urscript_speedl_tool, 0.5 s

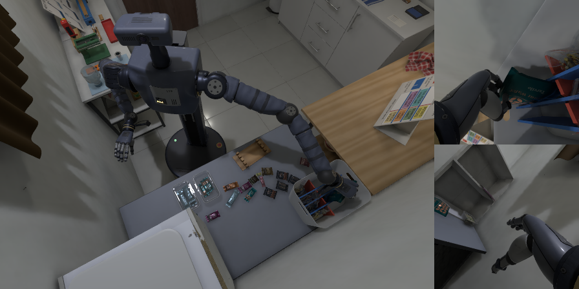R -516 1114 437, -7 62 -78, 4 -78 -62, 96, tips 15 -12 123, 21 106 124, 4 106 125, -13 107 122, -28 104 102. L 582 1092 244, 42 85 31, -72 10 69, 0, tips 17 -43 104, 18 -57 108, 7 -45 63, -10 -43 56, -22 -42 51. Base. Camera 1274, -3 91 41, 100 3 0

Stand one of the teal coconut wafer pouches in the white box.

speedl(in_tool([0.000, 0.000, 0.000, 0.00, 0.00, 0.00]), a=5) # right
rq_move(0) # right
set_thumb([0.000, 0.000, 0.000]) # right
set_index([0.000, 0.000, 0.000]) # right
set_middle([0.000, 0.000, 0.000]) # right
set_ring([0.000, 0.000, 0.000]) # right
set_little([0.000, 0.000, 0.000]) # right
speedl(in_tool([0.026, -0.001, 0.039, 0.00, 0.00, 0.00]), a=5) # left
rq_move(254) # left
set_thumb([0.000, 0.004, 0.002]) # left
set_index([0.000, -0.001, 0.000]) # left
set_middle([0.000, 0.000, 0.000]) # left
set_ring([0.000, 0.001, 0.002]) # left
set_little([0.000, 0.000, 0.000]) # left
set_base([0.000, 0.000, 0.000])
